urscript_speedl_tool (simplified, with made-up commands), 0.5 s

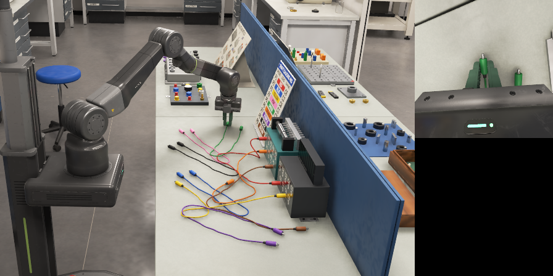R 122 911 2181, 3 98 18, 99 0 -16, 13. Base. Camera 1786, 1 41 91, 100 -3 0

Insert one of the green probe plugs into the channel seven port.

speedl(in_tool([-0.008, 0.002, -0.044, 0.00, 0.00, 0.03]), a=5)
rq_move(255)
set_base([0.000, 0.000, 0.000])
